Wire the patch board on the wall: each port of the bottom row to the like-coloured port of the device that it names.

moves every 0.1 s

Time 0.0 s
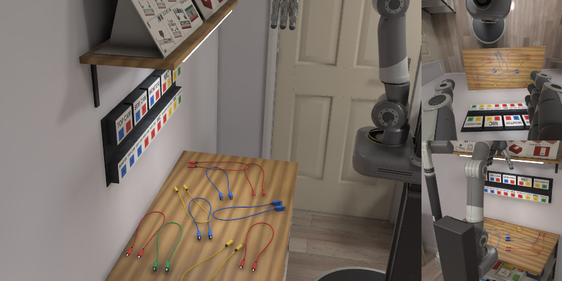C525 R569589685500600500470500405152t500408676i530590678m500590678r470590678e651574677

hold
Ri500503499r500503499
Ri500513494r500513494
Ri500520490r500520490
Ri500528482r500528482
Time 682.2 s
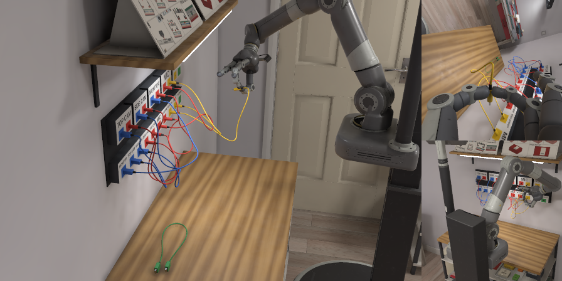C525 R529664722474558423454422457002t500483656i530594676m500509659r470606672e615577716

R448483515497489529500
R448487513498492524500
R450491513498495518500
R453495512499497512500
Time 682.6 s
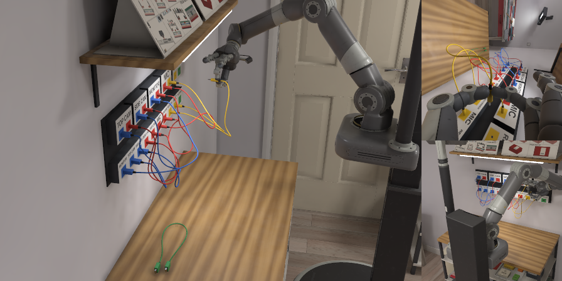C525 R507659727468547418486412455002t500483656i530594676m500509659r470606672e603588727

R457497510500499507500
R463499508
R469500507
R475500505
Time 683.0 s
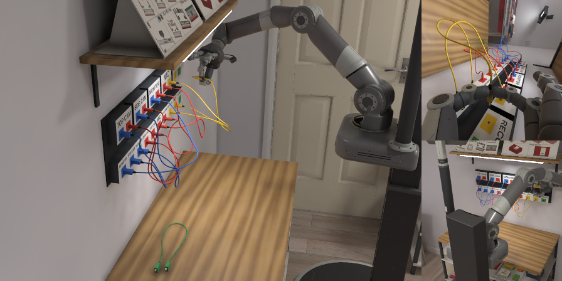C525 R492658731467546417490411455002t500483656i530594676m500509659r470606672e594599733

R482500503e487514501
R490500502
R495500501
hold
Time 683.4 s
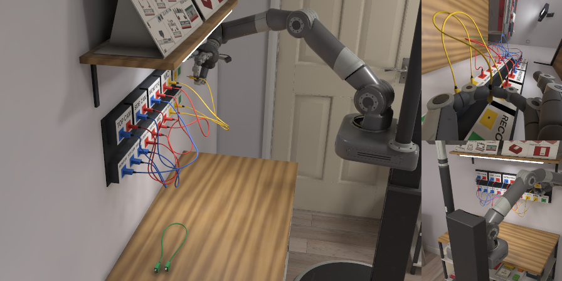C525 R488658731466545418490411455002t500483656i530594676m500509659r470606672e590604733

hold
hold
hold
hold
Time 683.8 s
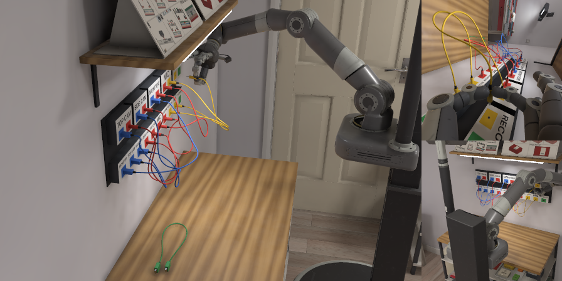C525 R488658731466545418490411455002t500483656i530594676m500509659r470606672e590603733

hold
hold
R500500500
hold
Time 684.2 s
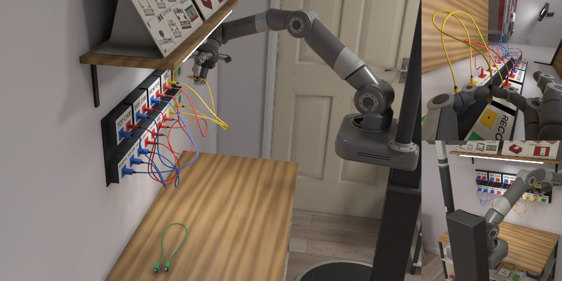C525 R488658731466545418490411455002t500483656i530594676m500509659r470606672e590603733

hold
R498500501
R496500501
R491501501499500500500
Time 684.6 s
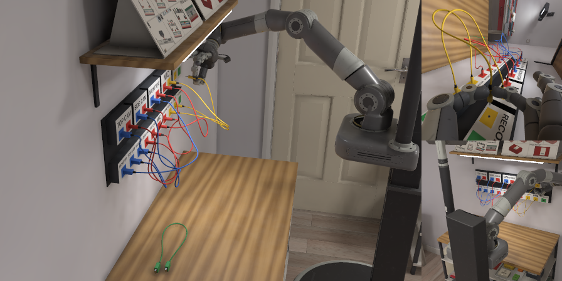C525 R487658732466545418490411455002t500483656i530594676m500509659r470606672e589604733

R486500502
R483500503
R484500503499501500500
R487500503
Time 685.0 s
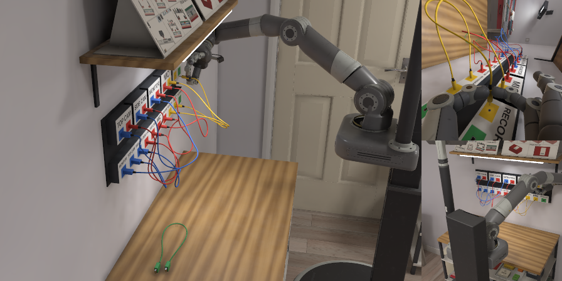C525 R480659733466544417489411457002t500483656i530594676m500509659r470606672e585612735

R490500503
R492500502
R493500501t500518489m500473481
R494499502
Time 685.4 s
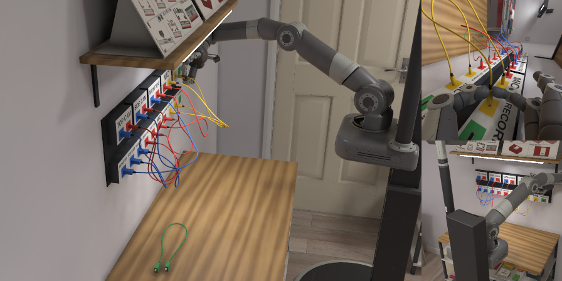C525 R476658734465544417489410457002t500483656i530594676m500509659r470606672e582617736

R495499503
R496499504
R498498505
R499498505
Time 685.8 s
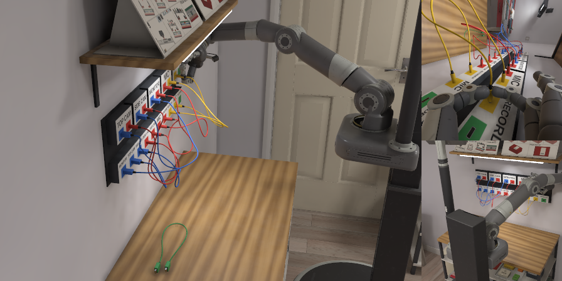C525 R475658735466544417489410457003t500484657i530594676m500510660r470606672e581620737

R500498504
R500498503
R500498503
hold
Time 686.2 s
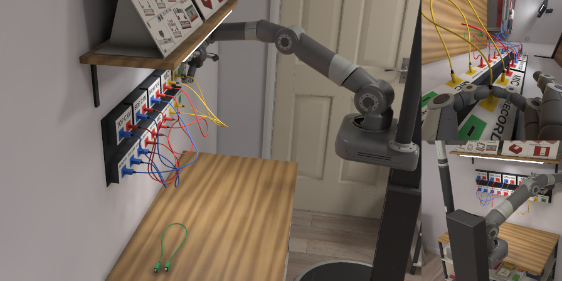C525 R475658735466544417489410457003t500484657i530594676m500510660r470606672e581621738

hold
hold
R498499503
R497499503
R495499503500501501500
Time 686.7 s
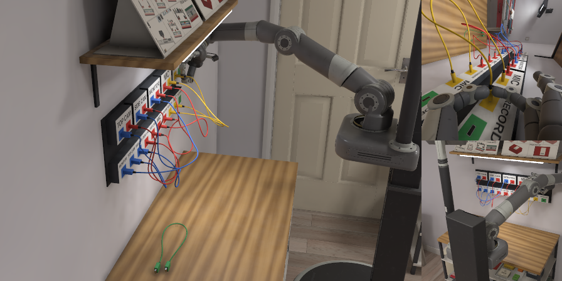C525 R475658735466544417489410457003t500484657i530594676m500510660r470606672e580622738

R494499503501502501500
R493499502
R493499502500501501500t500517489m500471477
R494500502
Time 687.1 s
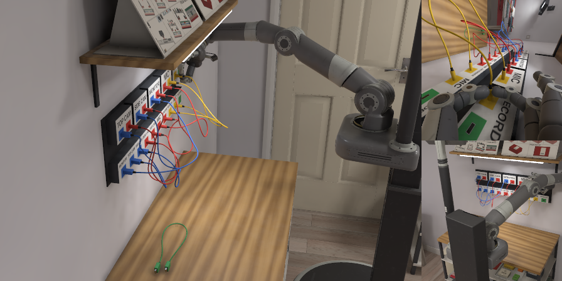C525 R474658736464545418489411456003t500483657i530594676m500510660r470606672e580622738

hold
hold
hold
hold
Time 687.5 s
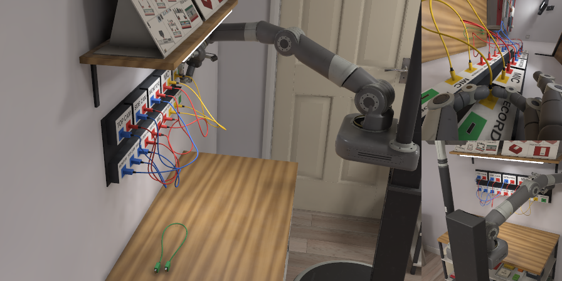C525 R473658736464544418489410457003t500483657i530594676m500510660r470606672e580623738

hold
R495500502
hold
R494500502
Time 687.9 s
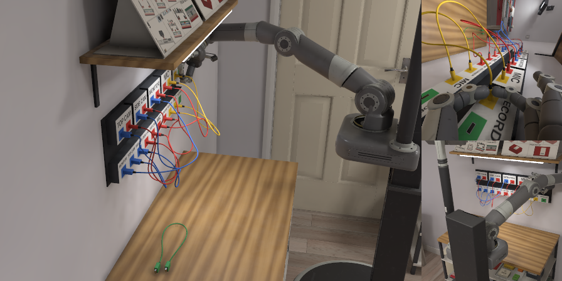C525 R473658736464544418489410457003t500483657i530594676m500510660r470606672e580623738

hold
R493500502
hold
hold
